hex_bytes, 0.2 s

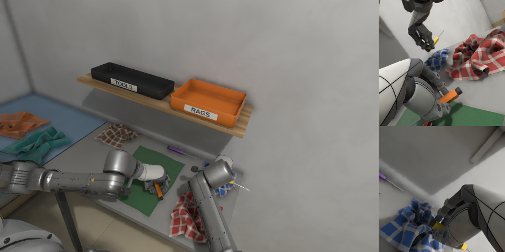R 207 658 618, 11 96 25, 37 -27 89, 12, tips 16 34 134, 25 63 136, 6 62 135, -11 60 132. L -29 699 544, 14 98 14, -92 18 -34, 13, tips 16 -35 134, 25 -64 135, 6 -64 135, -11 -63 131. Base. Camera 752, 7 57 82, 99 -13 0

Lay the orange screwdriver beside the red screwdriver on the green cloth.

800800800800800800FFB8008008008008008008008008008008008007988187FD86379D65CFFE800800800800800800800800800800800800800800800
